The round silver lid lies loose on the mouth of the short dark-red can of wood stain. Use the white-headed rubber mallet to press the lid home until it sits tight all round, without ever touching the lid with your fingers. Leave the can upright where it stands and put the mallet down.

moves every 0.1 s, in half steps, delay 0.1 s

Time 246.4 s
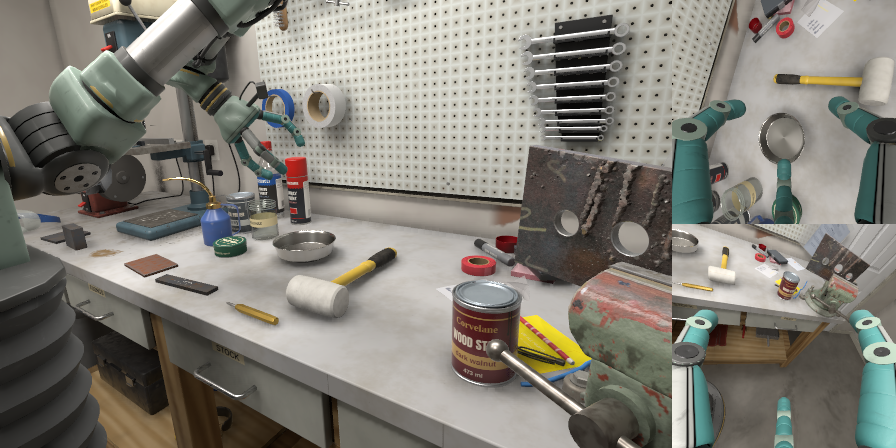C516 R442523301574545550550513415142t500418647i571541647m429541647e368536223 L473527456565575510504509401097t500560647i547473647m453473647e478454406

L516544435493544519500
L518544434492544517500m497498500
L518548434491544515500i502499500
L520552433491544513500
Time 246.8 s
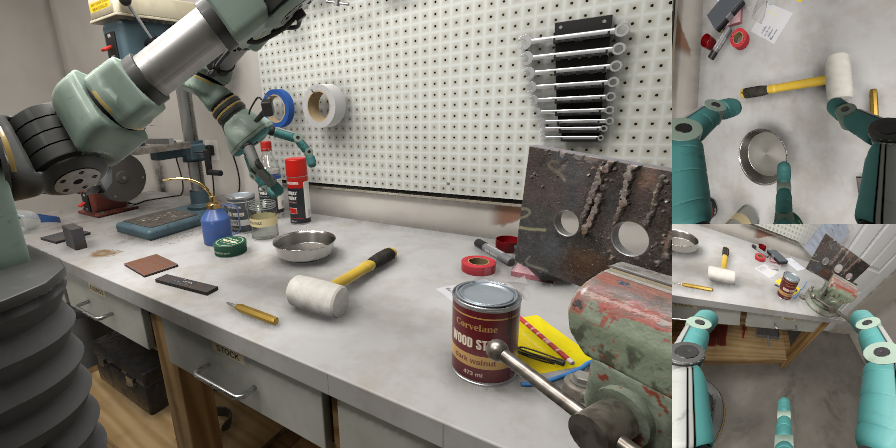C516 R442523301574545550550513415142t500418647i571541647m429541647e368536223 L476535445557582491478505402100t500558647i550471646m450471647e483461401

L521558435490544511500
L523562434490544511500
L523572436489542510500
L526584437488540508500
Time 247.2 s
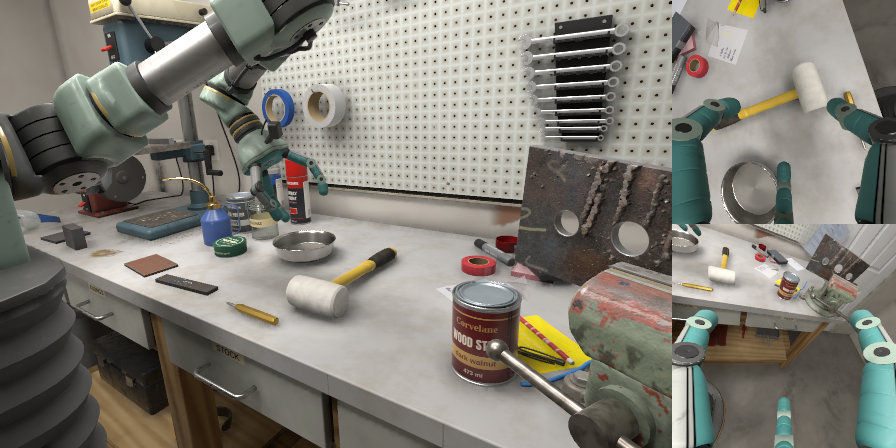C516 R442523301574545550550513415142t500418647i571541647m429541647e368536223 L480546433546585473454497411101t500558647i551470646m450471647e488468397

L526590446491530504500
L525588458e526566479
L517568475498506501500
L508538488
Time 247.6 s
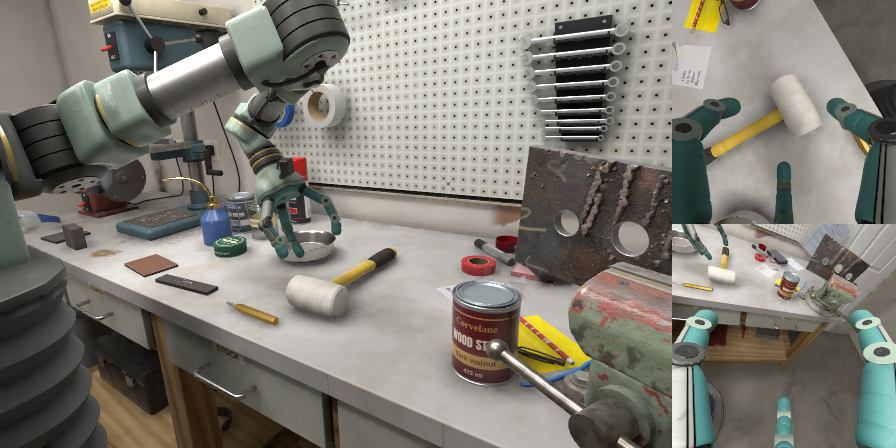C516 R442523301574545550550513415142t500418647i571541647m429541647e368536223 L484559425539584462441491420101t500558647i551470646m450471647e492478394

hold
hold
hold
hold
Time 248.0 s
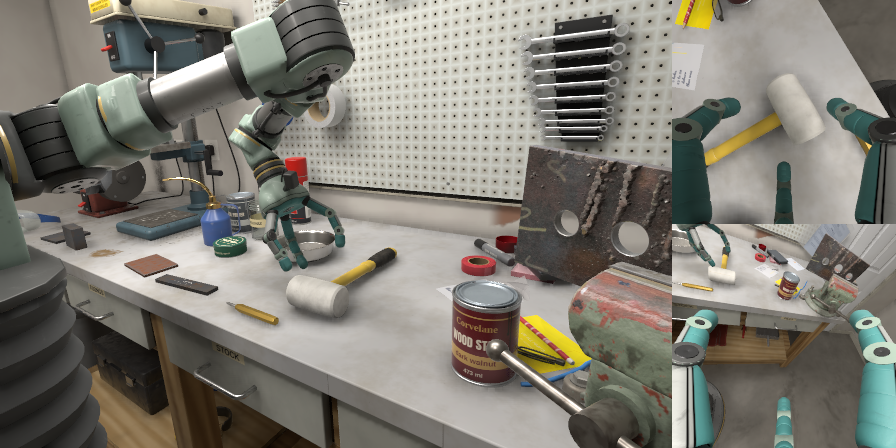C516 R442523301574545550550513415142t500418647i571541647m429541647e368536223 L486564423538584462441491420101t500558647i551470646m450471647e494482393

hold
hold
L497496499
L496494500
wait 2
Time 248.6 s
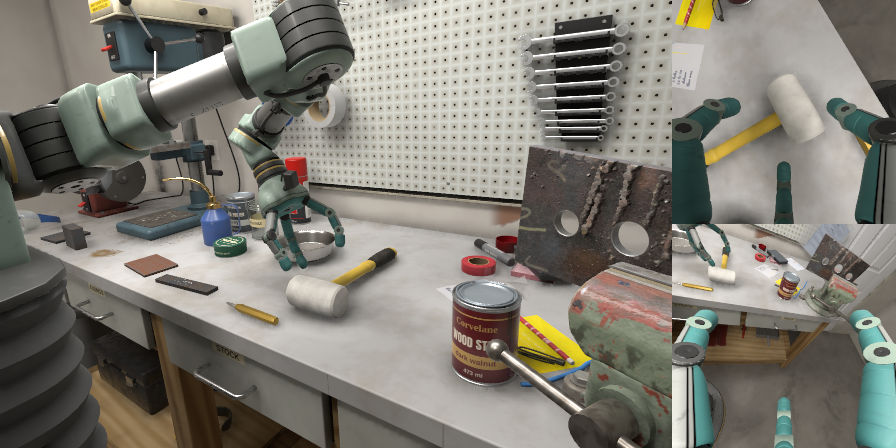C516 R442523301574545550550513415142t500418647i571541647m429541647e368536223 L486564423538584462441491420101t500558647i551470646m450471647e494482393

hold
L499502498
L507520492
L515542484
L519554480
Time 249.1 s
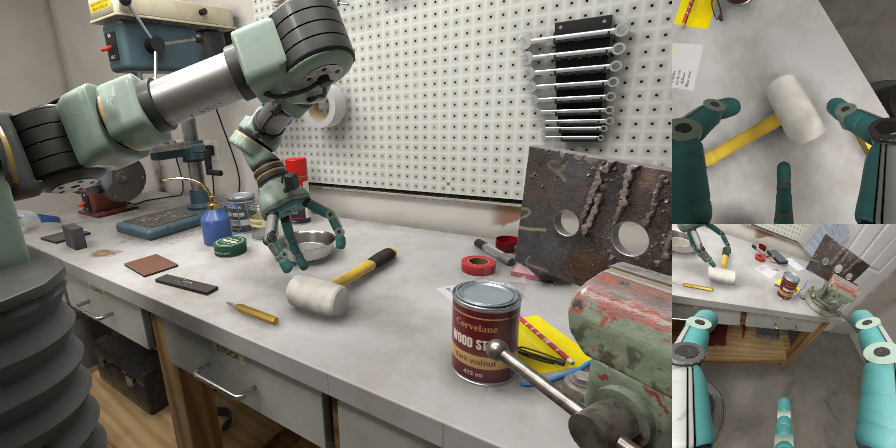C516 R442523301574545550550513415142t500418647i571541647m429541647e368536223 L486566423538584462441491420101t500558647i551470646m450471647e494482393

L518554481
L515546484
L509536487
L505522491
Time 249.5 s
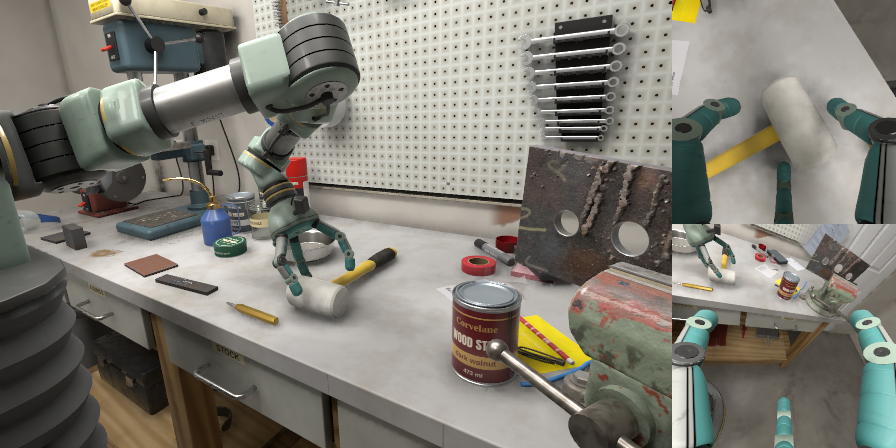C516 R442523301574545550550513415142t500418647i571541647m429541647e368536223 L490575420538584462440491420101t500558647i551470646m450471647e495488391

hold
hold
hold
Lm498500500
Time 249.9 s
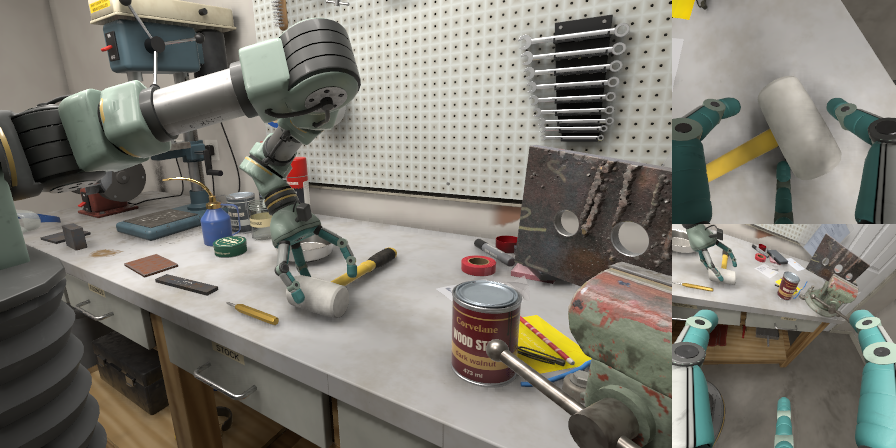C516 R442522301574544550551513415142t500418647i571541647m429541647e368536223 L490577419538585463441491420100t500558647i551470646m451471647e496489390

hold
Lt500491500i492505500m507505500
L497500499t500488500i489506500m510507500
L498502501i489506500m510506500
L498502501t500494500i490506500m510506500
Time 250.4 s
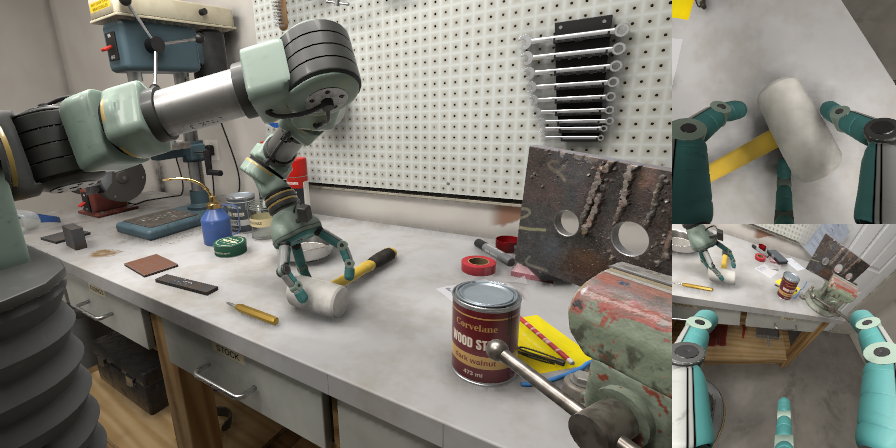C516 R442523301574545550550513415142t500418647i571541647m429541647e368536223 L491577419538584462441491420082t500549647i543475646m458476647e496490390

L498504501t500502500i490506500m510506500
L498504501t500502500i490506500m510506500
L496506502t500497500i498501500m502501500
Lt500484497i487508495m514508495
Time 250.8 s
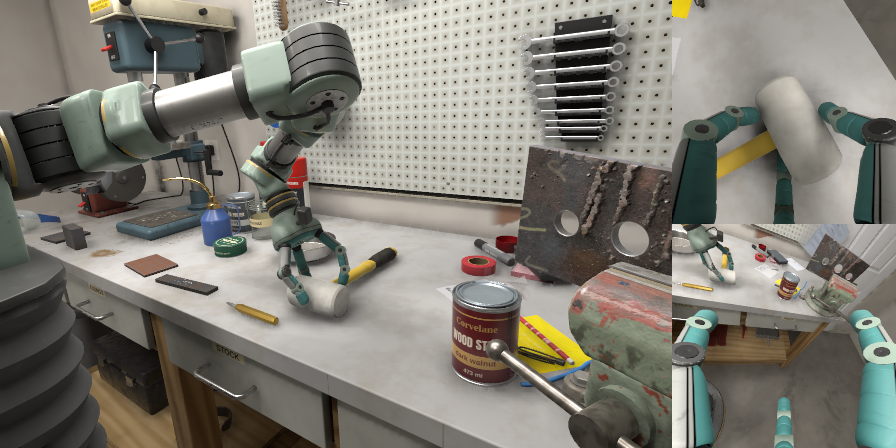C516 R442523301574545550550513415142t500418647i571541647m429541647e368536223 L491578419538584462441491420066t500549647i532481647m468482647e496490391

L497504499t500472494i475515489m526515488
L498504501t500468491i470518484m531519483
Lt500470491i473519485m529519484
Lt500470491i476520486m527520485
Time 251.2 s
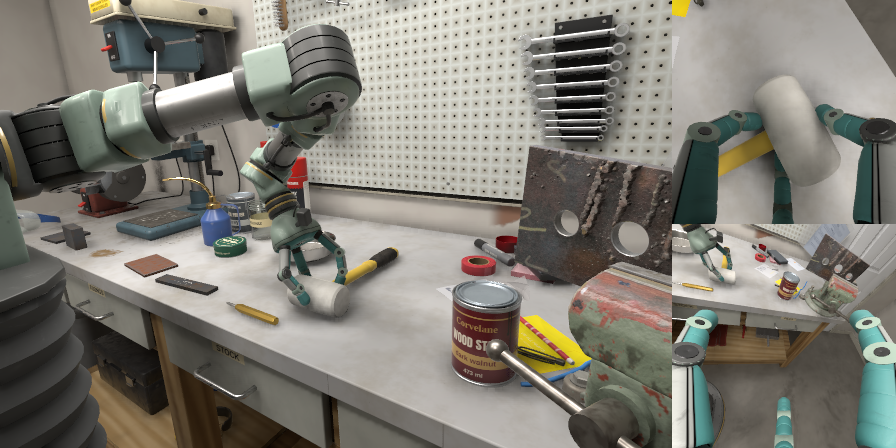C516 R442522301574544550551513415142t500418647i571541647m429541647e368536223 L490579419539584462441491420057t500545646i525481644m473481645e496491391

Li477521487
Lm526521485
L499494498
L499478498
L501454497i478522487m525522485
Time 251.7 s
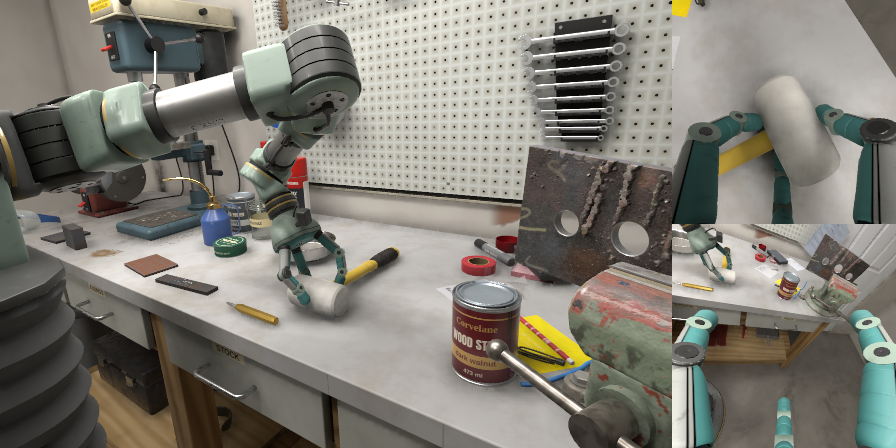C516 R442523301574545550551513415142t500418647i571541647m429541647e368536223 L490579419539584461441491420057t500544646i525481645m473481645e496491392

L506428495504500500500
L518410487505498497500i484521489
L537398474509494496500
L558400462511490495500i486520490m523523485
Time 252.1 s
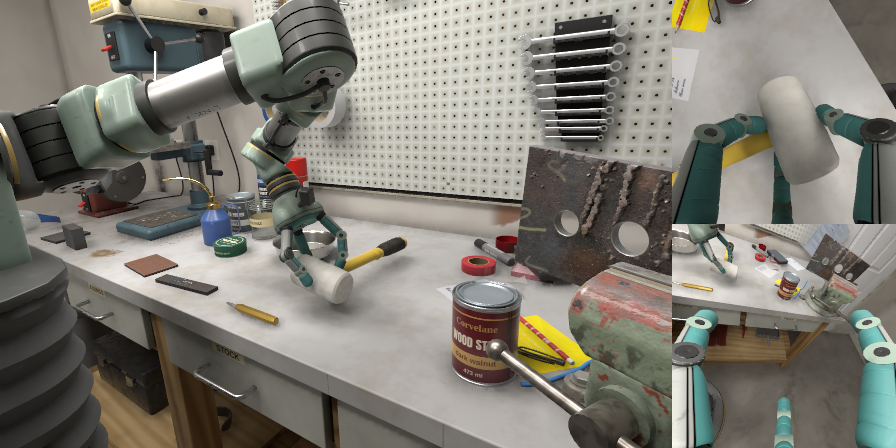C516 R442523301574545550550513415142t500418647i571541647m429541647e368536223 L493568418539585463441492419053t500545646i520483644m474481645e494483387

L577410451513486494500e448444368
L589424445515484493500i488520490
L596434440514484491500
L599440439514484491500m522524485
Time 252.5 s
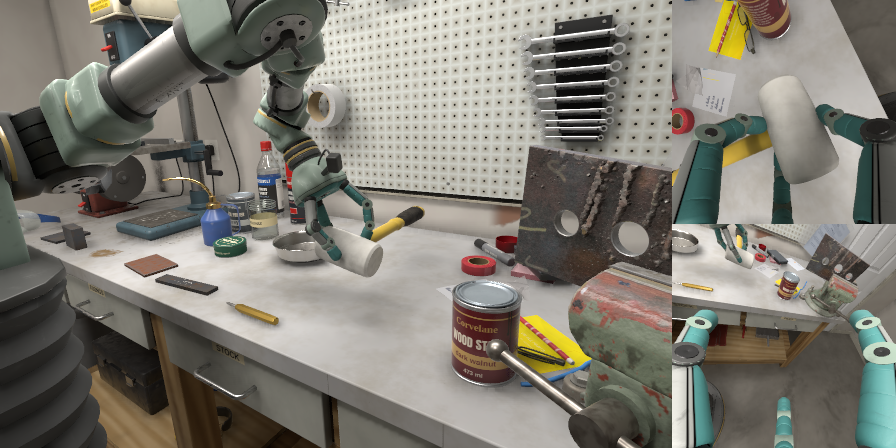C516 R442523301574545550550513415142t500418647i571541647m429541647e368536223 L506555410543586473448499415053t500545646i520483644m474481645e486473367

L599440439514484491500
L600444436515484491500i489520491m521525486
L600448434514484491500
L594460428513486490500
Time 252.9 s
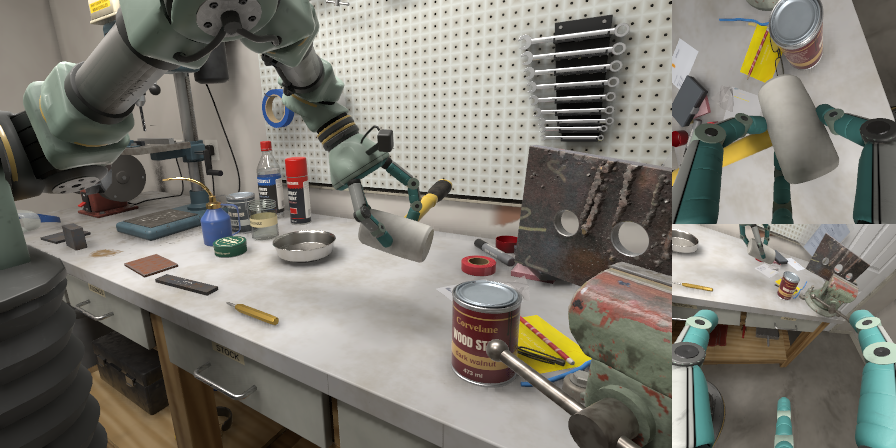C516 R442523301574545550550513415142t500418647i571541647m429541647e368536223 L524546400549586484456508411053t500545646i521484644m474482645e477471349

L588476419511488490500i490519492m520525486
L573494420508492494500
L554510426505494496500
L532514446i492519492m519525486
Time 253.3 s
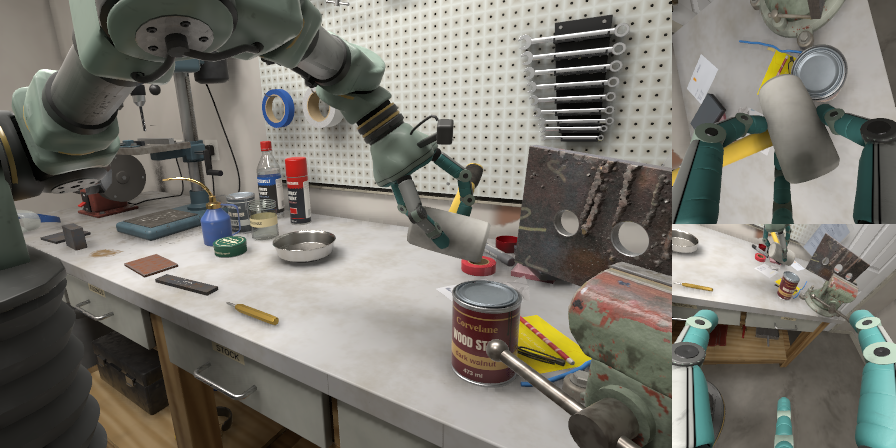C516 R442523301574545550550513415142t500418647i571541647m429541647e368536223 L537543389552585491461514409052t500545646i521484644m475482645e470476337

L514510469
hold
Li493519493m518526486
hold
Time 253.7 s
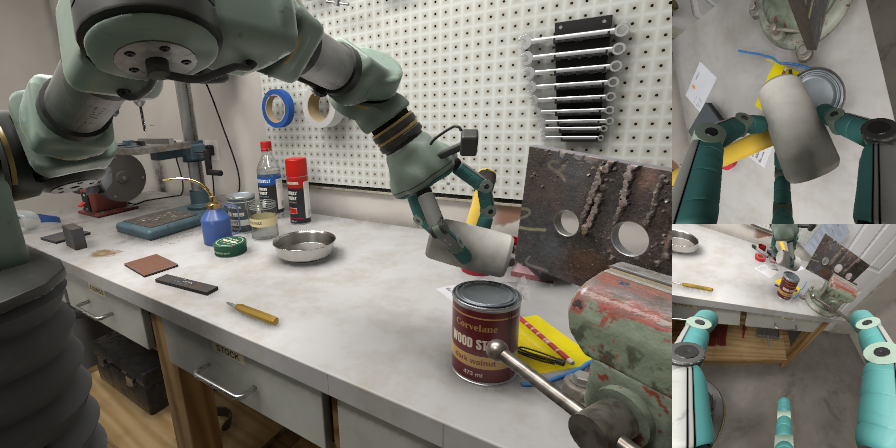C516 R442523301574545550550513415142t500418647i571541647m429541647e368536223 L542545382553584493463515408053t500546646i521484644m475482645e469480332

hold
Li495519493m518526486
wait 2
L495494504i497519494m518526486
hold
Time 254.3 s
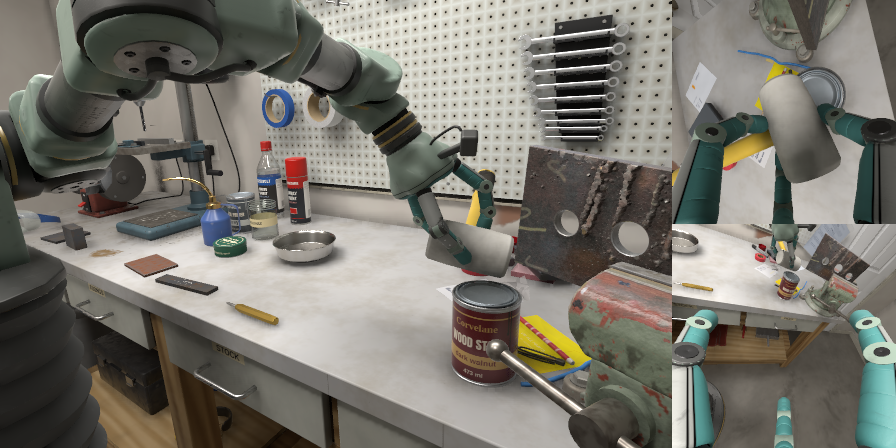C516 R442523301574545550550513415142t500418647i571541647m429541647e368536223 L542545382553584492463515408053t500546646i521485644m474483645e469480332

hold
hold
L502498486498494486500i498519494m517526486
L504502472496488473500
L506510464493484466500
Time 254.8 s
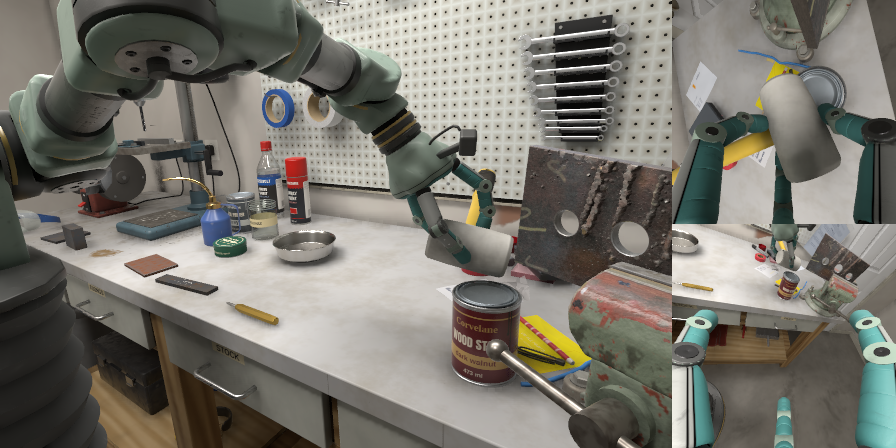C516 R442523301574545550550513415142t500418647i571541647m429541647e368536223 L542545382554584493464515408053t500547646i521486644m474483645e468480332

L505512467494484468500
L501516478496488478500i496514495
L499516489499494487500
L499516498i495511496m519526485
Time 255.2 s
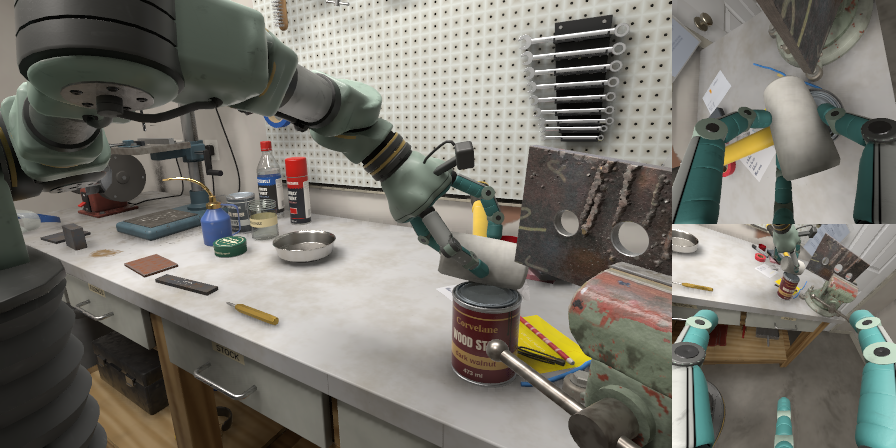C516 R442523301574544550550513415142t500418647i571541647m429541647e368536223 L544548376569573495475517405053t500547646i524491644m473484645e463487325

L501514502
L501514502
L501516502t500468490i495510497
L503520501
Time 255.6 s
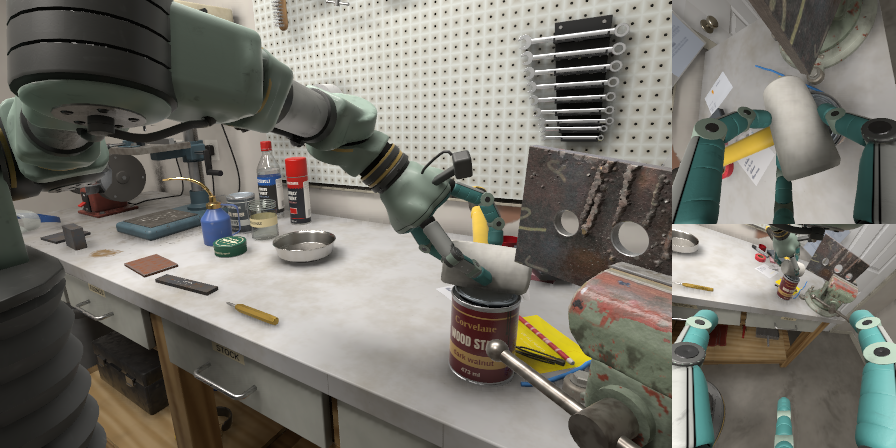C516 R442522301574544550551513415142t500418647i571541647m429541647e368536223 L544550376571570495476517404053t500547646i524491643m473484645e463489324

L503524501
L505528502
L503532501i494509498m520527485
Li492509497
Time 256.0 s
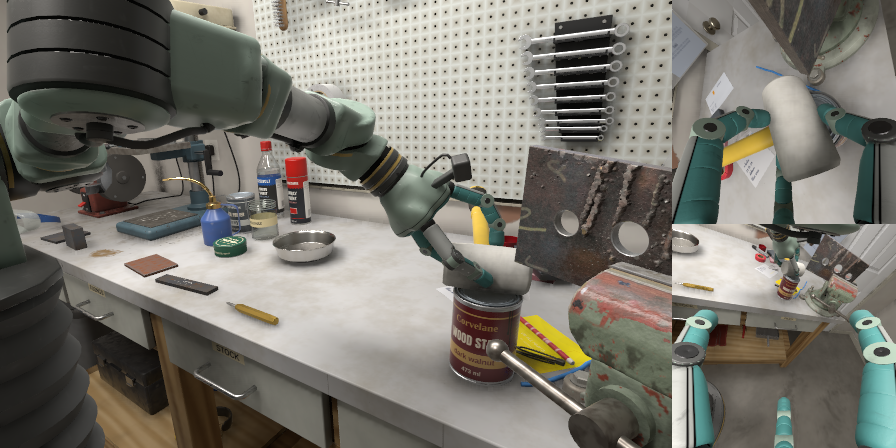C516 R441522301574544551551513415142t500418647i571541647m429541647e368536223 L545550375572569495477517404054t500546646i526490643m473484645e464490324

Lt500469492i475509488m526517485
L505528502
hold
hold
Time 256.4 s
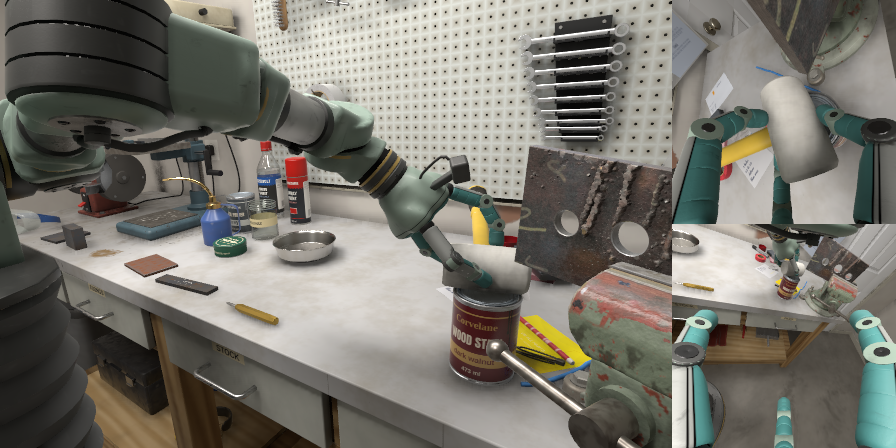C516 R441522301574544551551513415142t500418647i571541647m429541647e369536223 L545551375572569495477517404054t500544646i527488643m475480645e464491324

hold
hold
L502516504
L498502505
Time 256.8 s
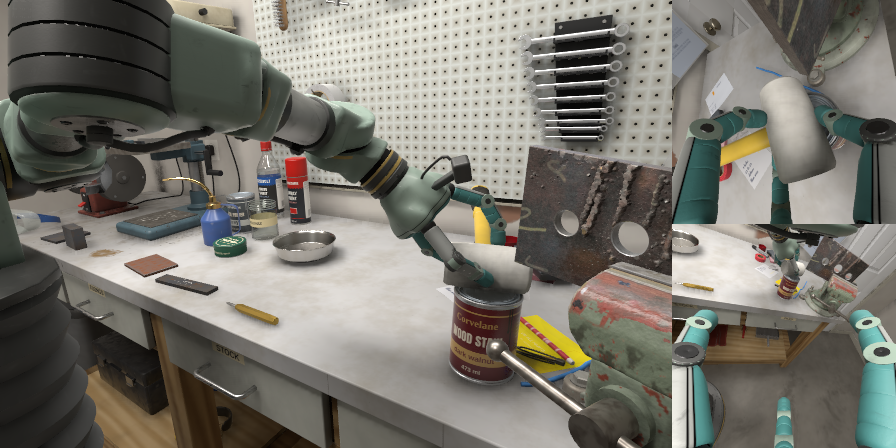C516 R441522301574544551551513415142t500418647i571541647m429541647e369536223 L545551375572569495477517404054t500543646i527488643m476479645e464491324

L495486509
L490470516
L480458529
L470450545i479513489m527521484
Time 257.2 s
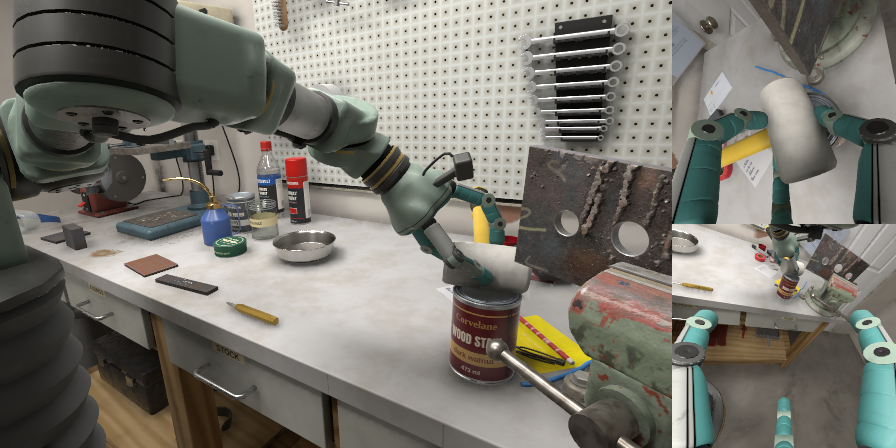C516 R442523301574545551550513415142t500418647i571541647m429541647e369536223 L545550376571571495476517404053t500543646i524487643m474480645e464489325

L454450567500502500500
L440456589498504501500i482514490m528520484
L423476600495508503500
L407500598492512506500
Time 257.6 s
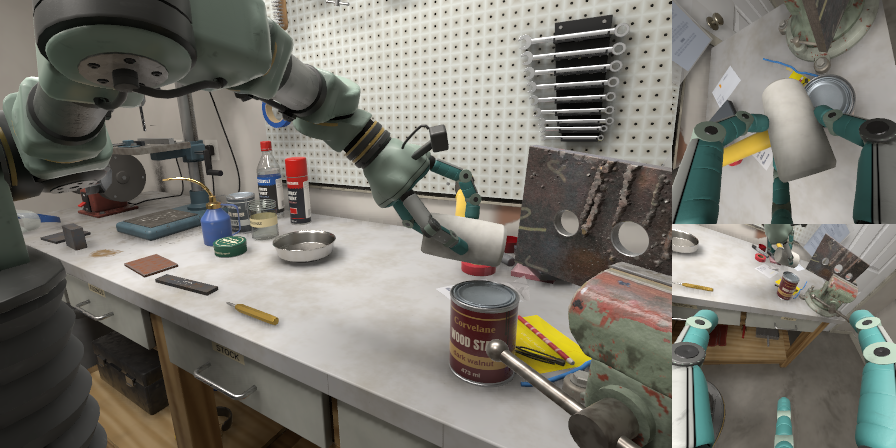C516 R442522301574544551551513415142t500418647i571541647m429541647e368536223 L539542385570571494475517405052t500543646i522487643m474480645e466481330

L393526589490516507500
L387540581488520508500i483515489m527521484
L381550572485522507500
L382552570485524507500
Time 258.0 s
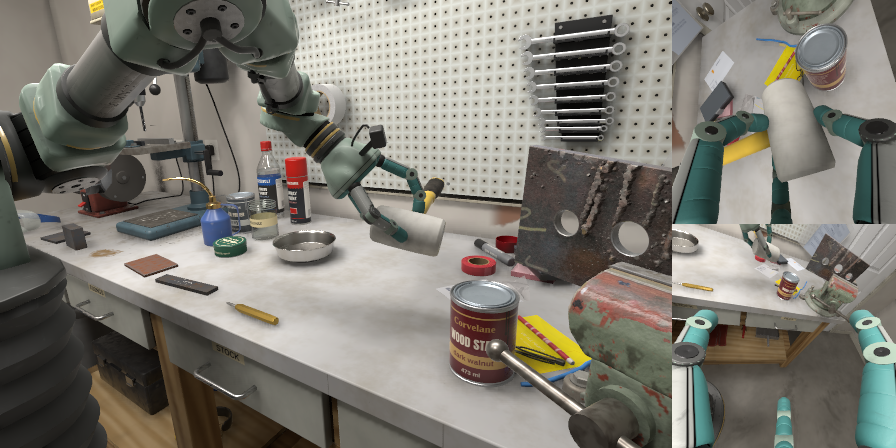C516 R442523301574545550551513415142t500418647i571541647m429541647e368536223 L522545401567573485467511406051t500543646i522487644m475479645e477473347

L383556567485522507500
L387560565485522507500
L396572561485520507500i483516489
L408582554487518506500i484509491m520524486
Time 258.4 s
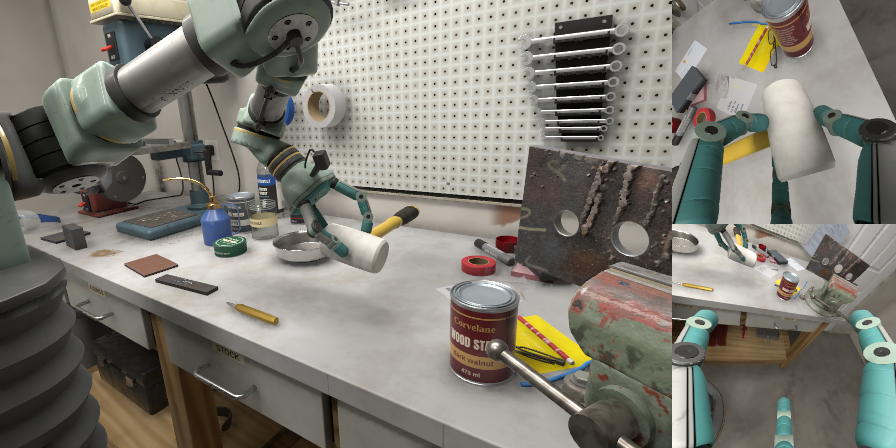C516 R442523301574545551551513415142t500418647i571541647m429541647e368536223 L503555412561573470455501411046t500542646i518490642m479477644e489473376

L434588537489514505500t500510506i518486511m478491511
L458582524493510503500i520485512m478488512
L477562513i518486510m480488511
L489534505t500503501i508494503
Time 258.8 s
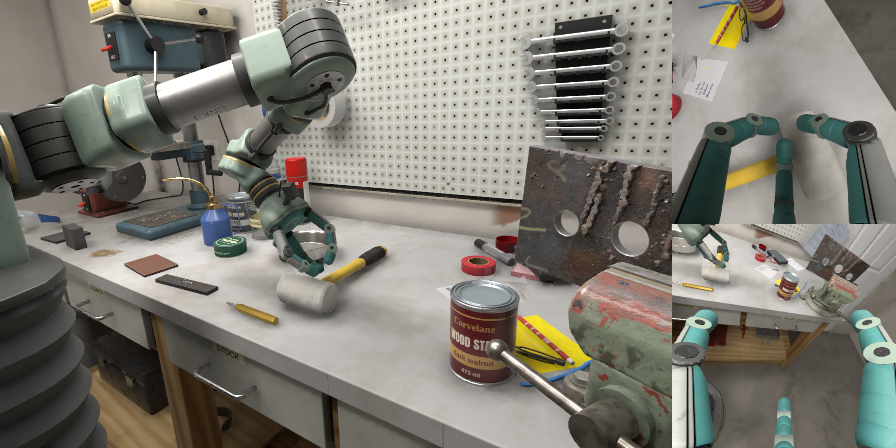C516 R442523301574545550551513415142t500418647i571541647m429541647e368536223 L491569419556572460447494415031t500527645i520490644m482490643e495486400

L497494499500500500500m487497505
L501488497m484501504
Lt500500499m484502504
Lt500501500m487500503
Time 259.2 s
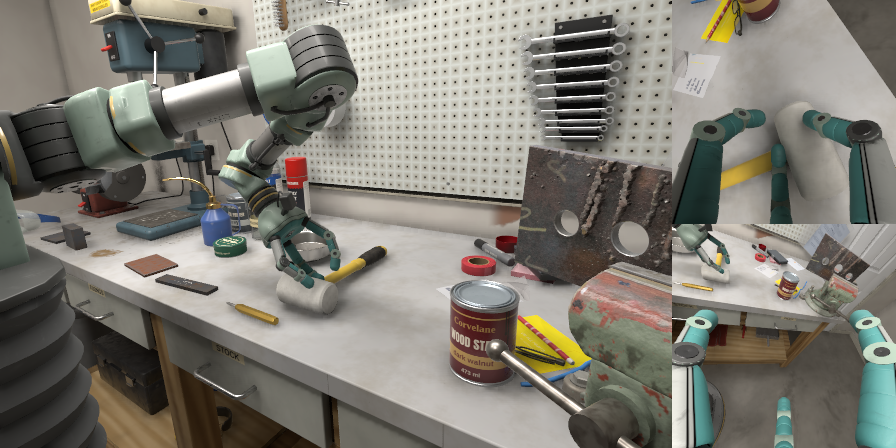C516 R442523301574545550550513415142t500418647i571541647m429541647e368536223 L490572419556572459446494416044t500531646i527485647m480481645e495489403

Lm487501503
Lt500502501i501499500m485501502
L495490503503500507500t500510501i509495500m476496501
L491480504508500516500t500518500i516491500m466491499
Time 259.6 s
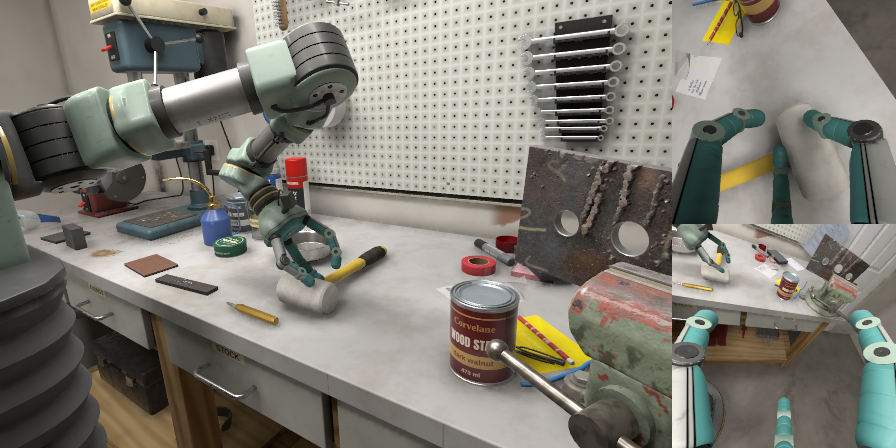C516 R442523301574545550550513415142t500418647i571541647m429541647e368536223 L490571419556572459446494416047t500533647i528484647m476481646e495488402

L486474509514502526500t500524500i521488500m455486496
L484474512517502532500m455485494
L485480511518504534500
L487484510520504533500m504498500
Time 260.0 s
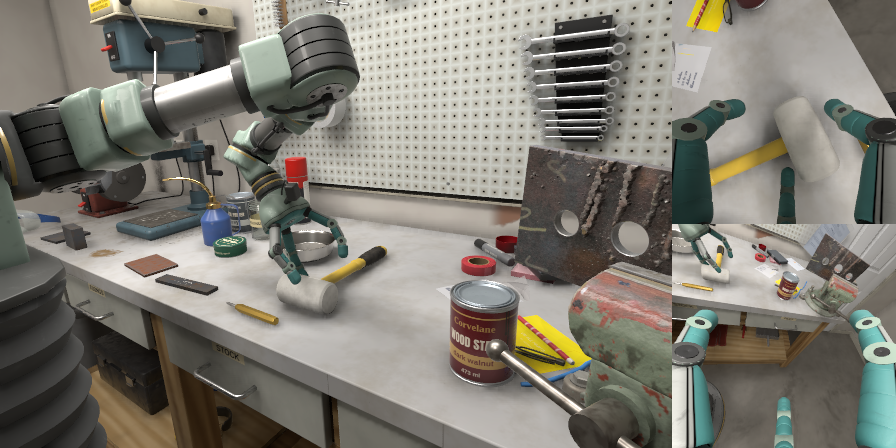C516 R442523301574545550550513415142t500418647i571541647m429541647e368536223 L488568421544582464445493417108t500557647i548472647m434469644e495488393

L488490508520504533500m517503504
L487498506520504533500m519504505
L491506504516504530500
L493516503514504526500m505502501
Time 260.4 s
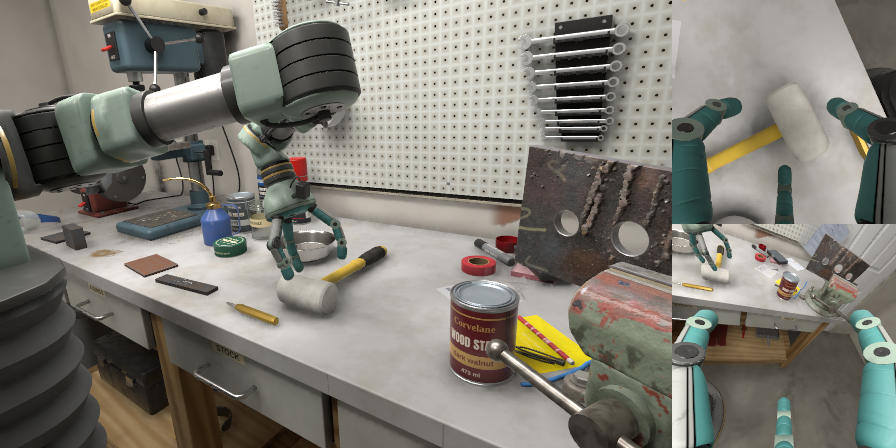C516 R442523301574545550550513415142t500418647i571541647m429541647e368536223 L486568422526592472445491417102t500558647i550471647m446469646e495491379

L496522502511504519500
L496526502508502512500
L498528501503502507500
L499530498502500504500
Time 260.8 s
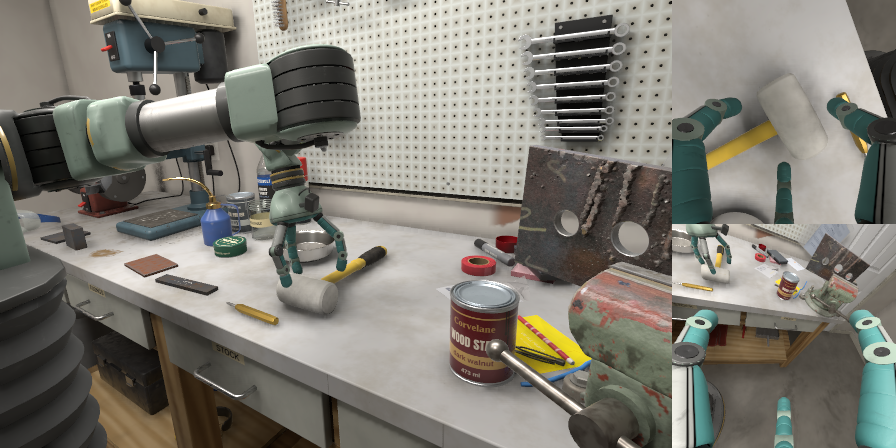C516 R442523301574545550550513415142t500418647i571541647m429541647e368536223 L485572423515596478444490418101t500558647i550471647m449471647e495498372

L499528498e500530491
L499526498
L499520498
L501514497
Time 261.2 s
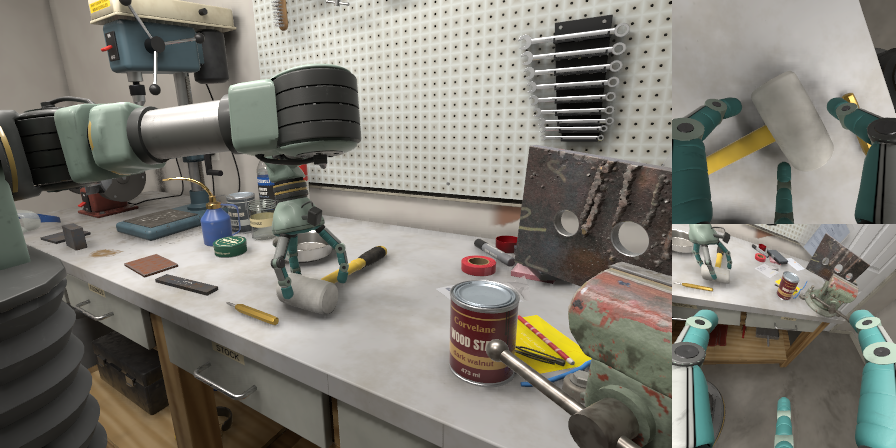C516 R442523301574545550550513415142t500418647i571541647m429541647e368536223 L485577422514597478444489418101t500558647i550471647m449471647e495502371

L499508498
hold
hold
L498498501
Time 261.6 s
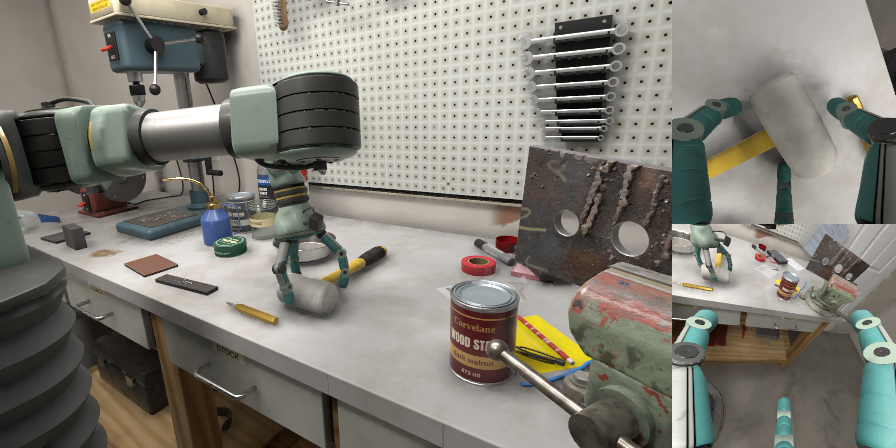C516 R442523301574545550550513415142t500418647i571541647m429541647e368536223 L486579422514597478444489418101t500558647i550471647m449471647e495504371

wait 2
L498500501t500496500i495502500m505503500
Lt500490500i490505500m510506500
L498502501t500490500i490506500m510506500
L498502501t500492500i490506500m510506500
L497504499t500495500i490506500m510506500
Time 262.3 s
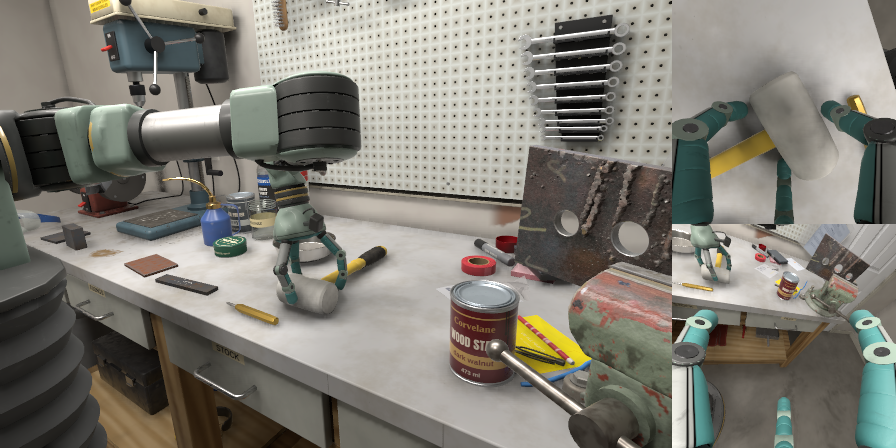C516 R442523301574545550550513415142t500418647i571541647m429541647e368536223 L486579422514597478444489418083t500550647i542475647m457475647e495504371

Lt500508500i489506500m511506500
L498502501t500503500i493504500m507504500
Lt500487498i488507496m511506496
Lt500472495i476514490m523513490
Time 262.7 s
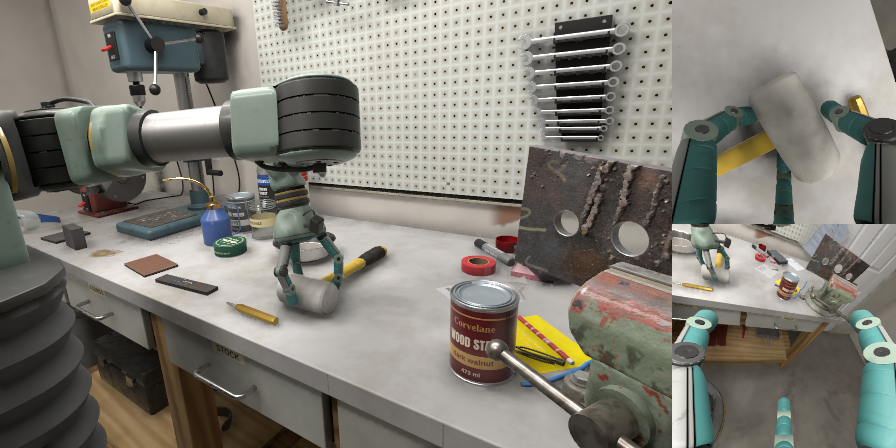C516 R442523301574545550550513415142t500418647i571541647m429541647e368536223 L486580422514597478444490418070t500553647i533480647m467481647e495505371

Lt500467491i468519483m531518484
Li473520485m528518485
Lt500465490i478522487m526521485
Lt500465489i482522488m522522486
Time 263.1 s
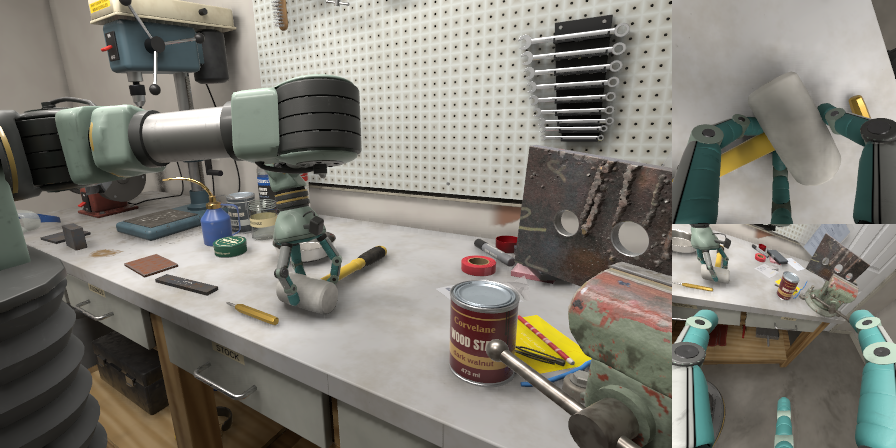C516 R442523301574545550550513415142t500418647i571541647m429541647e368536223 L486580422514596478444489418053t500546646i520481643m478481644e495505371

Lt500466490i482523488m521523486
hold
Li483523489m520523487
hold
L497494499i484524489m520523487
L497488499
L497480499i485524489m519524487
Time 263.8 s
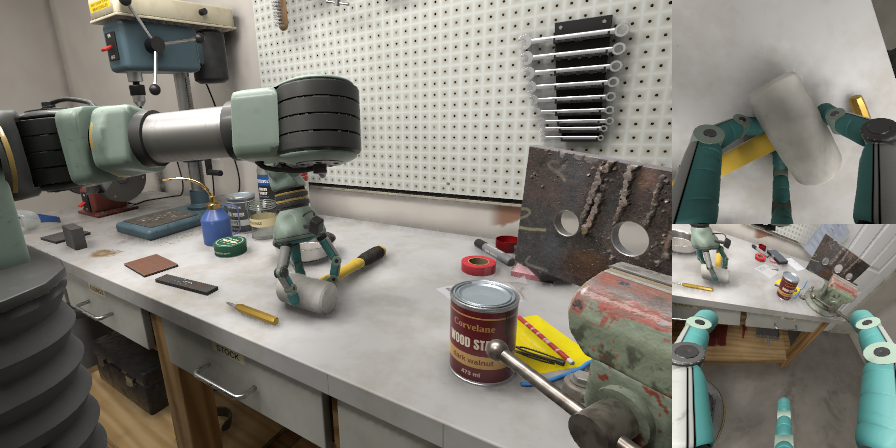C516 R442523301574545550550513415142t500418647i571541647m429541647e368536223 L486580422514596478444489418053t500547646i520481644m478482644e495505371

L499468498
L503460497
L507460492
L515468489i486525488m517525487
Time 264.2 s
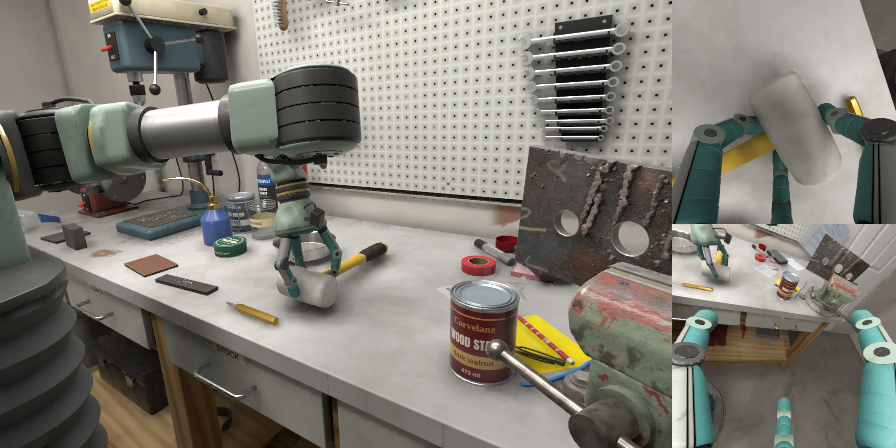C516 R442523301574545550550513415142t500418647i571541647m429541647e368536223 L486576422514596478444489418053t500547646i521481644m478482644e495502370

L517484485
L517502485t500466489i487525489
L512516488
L506524493i488525489m516525488
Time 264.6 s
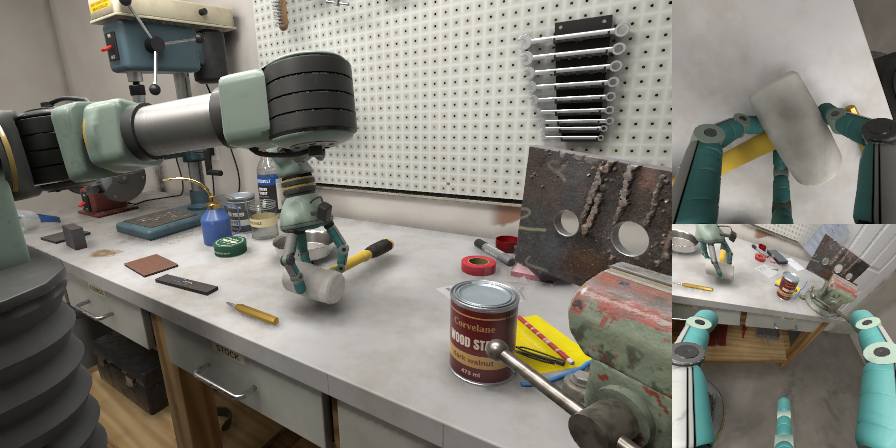C516 R442523301574545550550513415142t500418647i571541647m429541647e368536223 L490575419514597478444489418053t500547646i521482644m478482644e494500367

L502522499
L500518500
L498512501i488524490m514525488
L497508499
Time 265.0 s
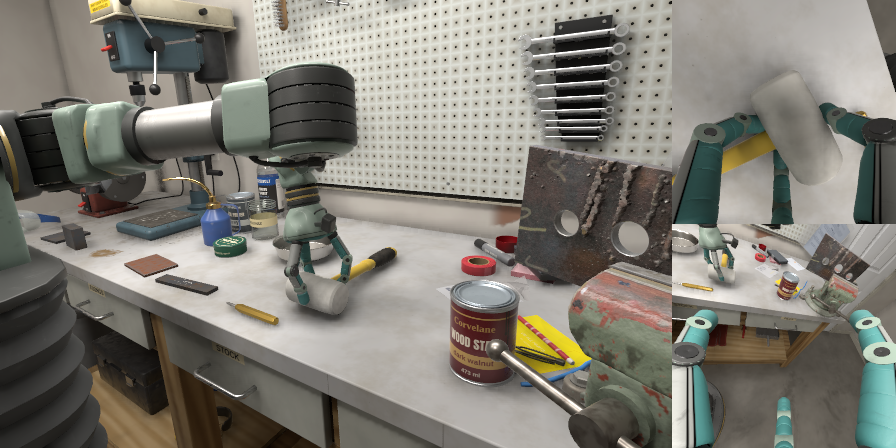C516 R442523301574545550550513415142t500418647i571541647m429541647e368536223 L491579419514596478444489418053t500548646i522483644m478483644e494502366

Li489524490
Li490524491m513525489
hold
hold
L498498501t500481497i494512497m508512496
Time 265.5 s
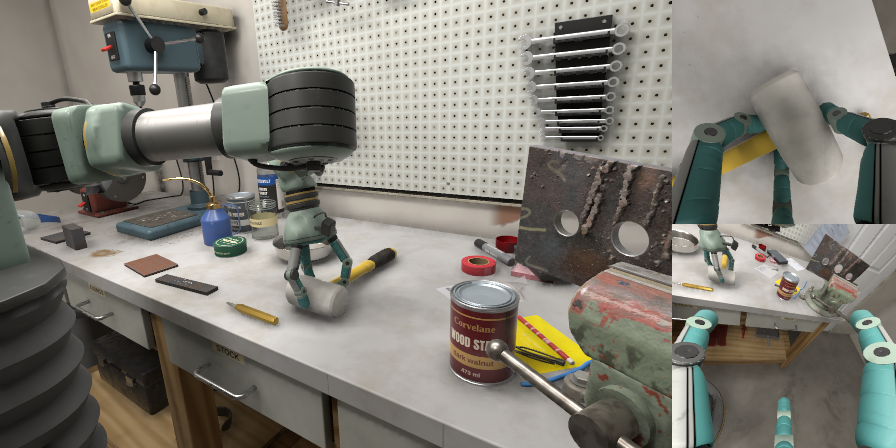C516 R442523301574545550551513415142t500418647i571541647m429541647e368536223 L490580419514597478444490418053t500549646i522483644m477483644e494504366

L498496501t500499500i499500500m501500500
Lt500501500i501499500m499499500
Lt500502500i503499500m498499500
L497494499t500503500i504499500m497499500
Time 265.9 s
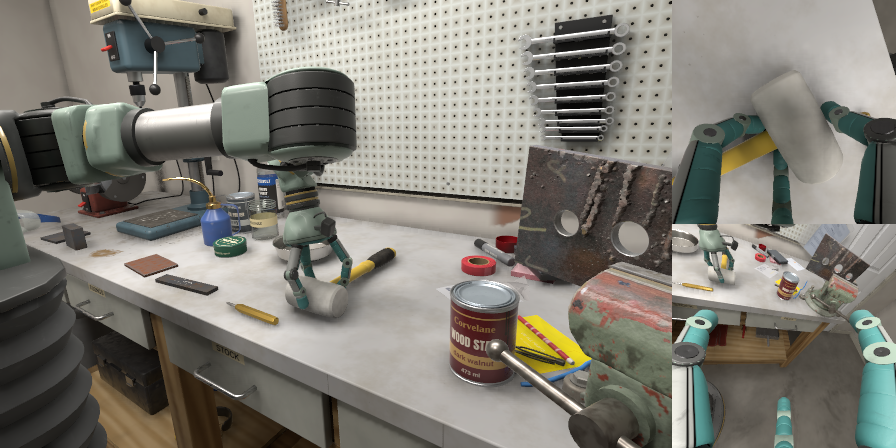C516 R442523301574545550550513415142t500418647i571541647m429541647e368536223 L490580419514597478444490418057t500551646i522482645m476482645e494504366

L497492499t500506500i513495501m488495501
Lt500515500i527489502m476489501
L496490502t500517500i530486501m471487501
L496484502t500514500i522490500
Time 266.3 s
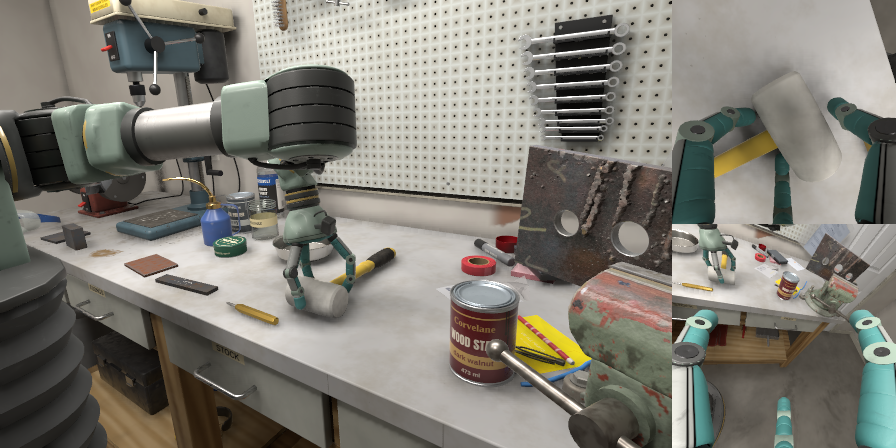C516 R442523301574545550550513415142t500418647i571541647m429541647e368536223 L490579419514597478444490418089t500562647i540475647m460475647e494503366

L495474504t500504500
L494462505t500497500
L490450507t500494500m498499500
L485432505t500496500i501500500
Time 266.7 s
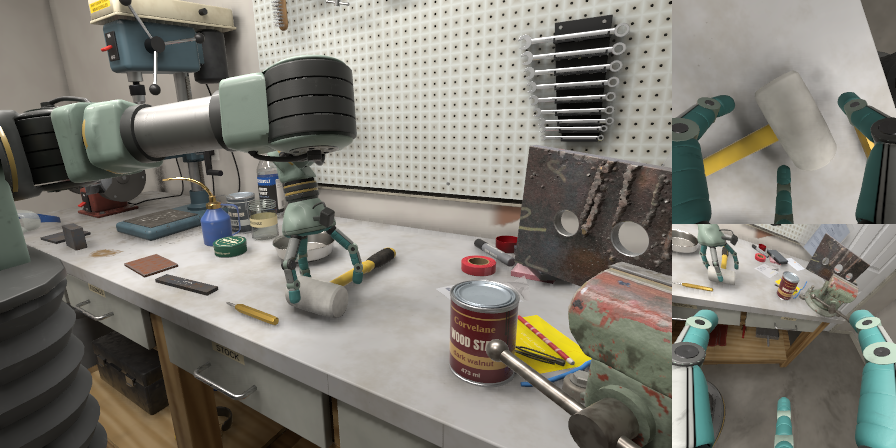C516 R442523301574545550550513415142t500418647i571541647m429541647e368536223 L490575419514597478444489418116t500568647i556467646m444468646e494501366

L478414506e490450493
L470392503e485436491
L463378502e481426491
L460376499
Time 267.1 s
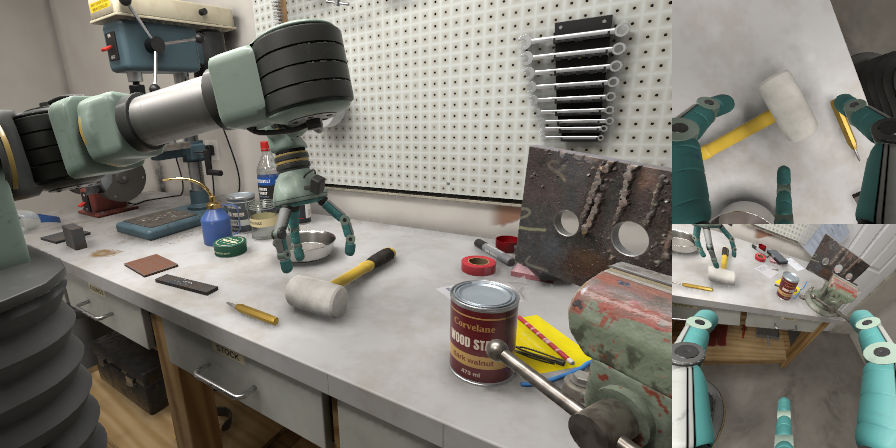C516 R442523301574545550551513415142t500418647i571541647m429541647e368536223 L487561420514597478444490418115t500566647i556467646m443467647e493492367

L462388498
L473422499
hold
L494486501
